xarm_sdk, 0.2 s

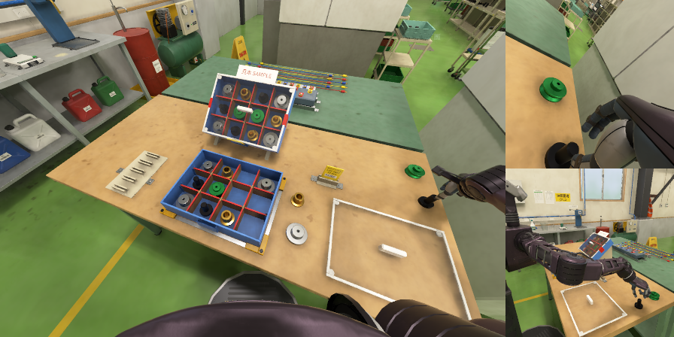R 385 -589 71, 6 -9 -99, 56 -82 11, 28, tips 13 19 105, 20 60 105, 5 60 105, -8 34 55, -18 33 50. Base. Head 0 52. Camera 125 -4 528, 62 0 -79, 0 -100 0
arm.set_servo_cartesian([385.4, -589.3, 70.6, 173.9, 0.3, 34.2])
arm.set_gripper_position(298)
arm.move_thumb(12.6, 18.9, 104.7)
arm.move_index(19.6, 59.8, 105.4)
arm.move_middle(5.3, 59.5, 104.9)
arm.move_ring(-8.3, 33.6, 55.5)
arm.move_little(-18.0, 33.1, 49.9)
base.move(0.0, 0.0, 0.0)
head.move(0.0, 52.0)

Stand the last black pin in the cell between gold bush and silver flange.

arm.set_servo_cartesian([385.9, -588.8, 66.9, 173.9, 0.3, 34.2])
arm.set_gripper_position(295)
arm.move_thumb(12.5, 18.8, 104.7)
arm.move_index(19.6, 59.6, 105.9)
arm.move_middle(5.2, 60.1, 104.7)
arm.move_ring(-8.3, 33.7, 55.6)
arm.move_little(-17.8, 33.1, 49.2)
base.move(0.1, 0.0, 0.0)
head.move(0.0, 51.8)
